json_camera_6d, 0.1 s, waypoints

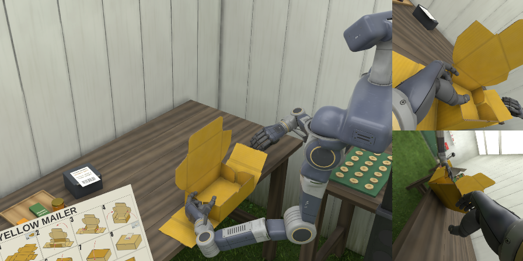R 274 86 1894, -66 68 33, -48 -4 -88, 55, tips 15 12 124, 21 82 126, 4 82 125, -12 82 122, -27 84 109. L 30 251 1631, 44 -41 80, 90 21 -39, 40, tips 22 -9 125, 19 -85 126, 6 -44 73, -10 -41 64, -21 -39 58. Base. Camera 1904, 0 -87 -50
{"right": {"position": [0.274, 0.086, 1.894], "rotation": [0.580, 0.736, -0.349, -0.479, -0.039, -0.877], "gripper": 0.055, "thumb": [0.015, 0.012, 0.124], "index": [0.021, 0.082, 0.126], "middle": [0.004, 0.082, 0.125], "ring": [-0.012, 0.082, 0.122], "little": [-0.027, 0.084, 0.109]}, "left": {"position": [0.030, 0.251, 1.631], "rotation": [0.005, -0.890, -0.456, 0.897, 0.206, -0.392], "gripper": 0.040, "thumb": [0.022, -0.009, 0.125], "index": [0.019, -0.085, 0.126], "middle": [0.006, -0.044, 0.073], "ring": [-0.010, -0.041, 0.064], "little": [-0.021, -0.039, 0.058]}, "base": [0.000, 0.000, 0.000]}

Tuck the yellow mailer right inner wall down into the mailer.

{"right": {"position": [0.262, 0.084, 1.881], "rotation": [0.566, 0.740, -0.364, -0.493, -0.050, -0.869], "gripper": 0.054, "thumb": [0.015, 0.013, 0.124], "index": [0.021, 0.083, 0.126], "middle": [0.004, 0.081, 0.125], "ring": [-0.012, 0.082, 0.122], "little": [-0.027, 0.084, 0.109]}, "left": {"position": [0.033, 0.260, 1.635], "rotation": [-0.014, -0.893, -0.450, 0.893, 0.191, -0.407], "gripper": 0.044, "thumb": [0.015, -0.007, 0.124], "index": [0.015, -0.086, 0.125], "middle": [0.006, -0.044, 0.072], "ring": [-0.010, -0.041, 0.063], "little": [-0.021, -0.039, 0.058]}, "base": [0.000, 0.000, -0.001]}
